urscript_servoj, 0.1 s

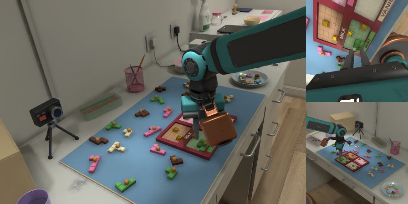R joints 10 -5 121 0 64 -141, 562 -93 64, 0 0 -100, -76 -65 0, 20. Camera 261 430 527, 59 -64 -50, -77 -64 -9
servoj([0.1829, -0.0857, 2.1057, 0.0012, 1.1175, -2.4582])
rq_move(210)

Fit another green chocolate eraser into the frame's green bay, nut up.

servoj([0.1447, -0.0074, 2.0110, 0.0012, 1.1349, -2.4462])
